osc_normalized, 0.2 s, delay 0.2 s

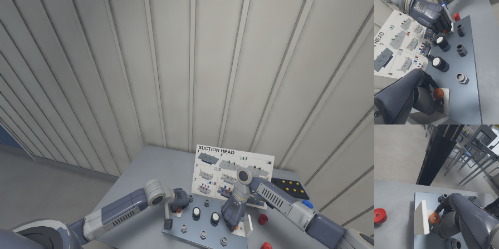R 391 -124 96, 0 -15 -99, -85 52 -8, 12, tips 14 27 124, 15 66 125, 7 43 71, -10 40 63, -21 39 57. L 390 134 96, 0 15 -99, -60 79 12, 13, tips 15 -28 124, 15 -67 125, 7 -44 71, -10 -40 63, -21 -39 56. Base. Camera 121 23 767, 82 21 -54, 25 -97 0

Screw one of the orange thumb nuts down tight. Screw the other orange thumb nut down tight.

[-0.004, -0.006, 0.004, -0.001, -0.093, -0.644, 1.00, 0.000, 0.000, 0.000, 0.000, 0.000, 0.000, 0.001, 0.001, -0.017, 0.001, -0.001, -0.017, -0.004, 0.000, -0.009, -0.003, -0.003, -0.005, -0.007, 0.083, -0.584, 1.00, 0.000, 0.000, 0.000, 0.000, 0.000, 0.000, 0.000, -0.001, -0.017, 0.001, 0.000, -0.017, -0.003, 0.000, -0.006, 0.000, 0.000, 0.000]
